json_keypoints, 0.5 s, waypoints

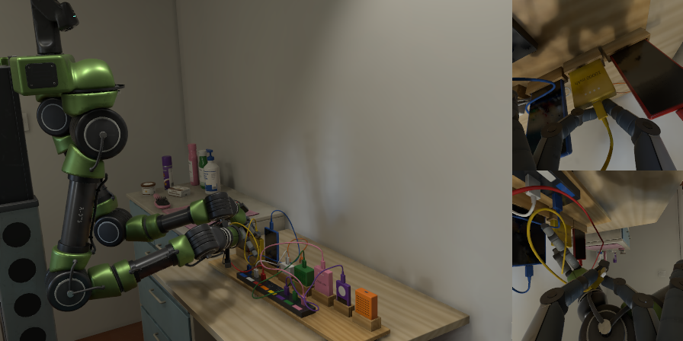R 457 -68 179, 36 88 -32, -93 36 -5, 47, tips 0 -8 146, 12 102 130, -12 11 146. L 608 25 125, 63 9 -77, 30 89 34, 51, tips 0 14 146, 12 -103 128, -12 -5 140. Base. Camera -202 -1519 748, 46 86 -23, 87 -48 -5
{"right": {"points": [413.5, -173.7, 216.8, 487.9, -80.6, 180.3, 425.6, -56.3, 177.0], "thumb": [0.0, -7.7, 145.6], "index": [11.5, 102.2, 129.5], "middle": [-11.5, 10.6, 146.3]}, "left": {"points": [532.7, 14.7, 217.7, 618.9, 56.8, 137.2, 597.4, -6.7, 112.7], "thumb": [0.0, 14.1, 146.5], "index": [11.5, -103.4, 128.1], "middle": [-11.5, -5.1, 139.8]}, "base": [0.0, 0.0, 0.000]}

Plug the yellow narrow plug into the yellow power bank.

{"right": {"points": [413.4, -173.7, 216.7, 480.6, -77.9, 179.8, 432.6, -59.1, 177.2], "thumb": [0.0, -3.0, 143.8], "index": [11.5, 103.6, 127.9], "middle": [-11.5, 2.2, 143.0]}, "left": {"points": [532.4, 15.0, 216.2, 621.5, 66.9, 138.9, 593.2, -16.6, 107.0], "thumb": [0.0, 30.9, 144.4], "index": [11.5, -103.4, 128.2], "middle": [-11.5, -21.3, 142.9]}}
